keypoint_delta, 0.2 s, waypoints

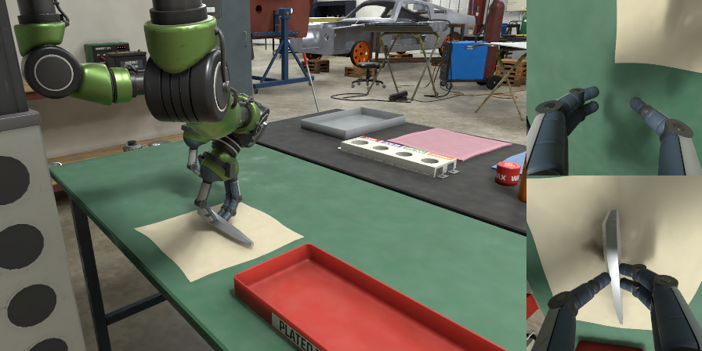R -111 416 865, -9 99 -8, 74 12 66, 9, tips 0 -13 143, 12 13 145, -12 13 145. L -134 375 1059, 25 95 18, -76 31 -57, 43, tips 0 31 146, 12 -29 146, -12 -29 146. Base. Camera 450, -1 35 94, 100 2 0

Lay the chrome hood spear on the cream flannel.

R499500500507502506493500494t500502499i500497499m500499500 L500500500496501497503498502t500500499i500500500m500500500 B500500500
